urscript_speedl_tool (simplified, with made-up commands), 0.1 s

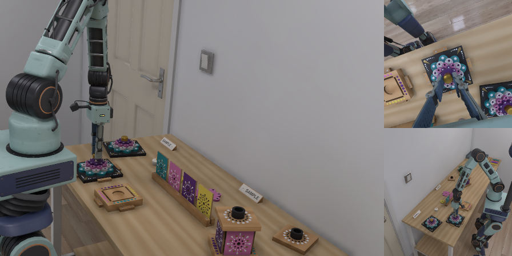R -283 640 1488, 1 100 0, -48 0 88, 27. Base. Camera 723, 3 33 94, 99 -10 0

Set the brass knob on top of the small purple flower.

speedl(in_tool([-0.002, 0.002, 0.011, 0.00, 0.00, 0.00]), a=5)
rq_move(234)
set_base([0.000, 0.000, 0.00])
